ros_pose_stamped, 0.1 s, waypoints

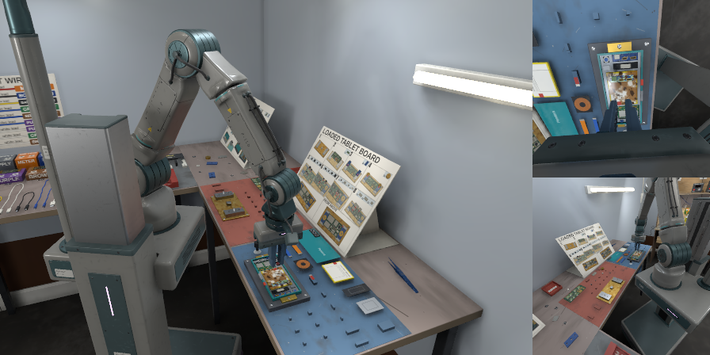R -71 -386 68, 13 5 -99, -48 88 -2, 12. Base. Camera -817 -455 636, 90 12 -41, 12 -99 0
pose: {position: {x: -0.0711, y: -0.3860, z: 0.0680}, orientation: {x: -0.247, y: 0.967, z: 0.009, w: 0.067}}
gripper: {position: 0.0120}
base: {forward: 0.0000, left: 0.0000, turn_left: 0.000}

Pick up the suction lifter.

pose: {position: {x: -0.0100, y: -0.3523, z: 0.0688}, orientation: {x: -0.247, y: 0.968, z: 0.006, w: 0.042}}
gripper: {position: 0.0297}
base: {forward: 0.0005, left: 0.0000, turn_left: 0.000}
